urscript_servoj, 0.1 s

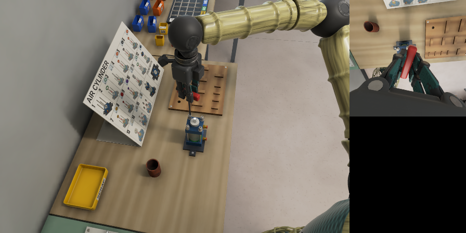R joints 130 43 76 99 -59 -100 -122, 677 -188 263, -1 0 -100, -5 -100 0, 17. Torso joints 453. Base. Camera 403 276 921, 33 -46 -83, -86 -51 -7
servoj([2.2735, 0.7583, 1.3288, 1.7295, -1.0274, -1.7485, -2.1346])
rq_move(216)
set_torso([0.453])
set_base([0.000, 0.000, 0.0000])

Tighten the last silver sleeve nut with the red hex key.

servoj([2.2750, 0.7576, 1.3284, 1.7276, -1.0285, -1.7489, -2.1353])
rq_move(255)
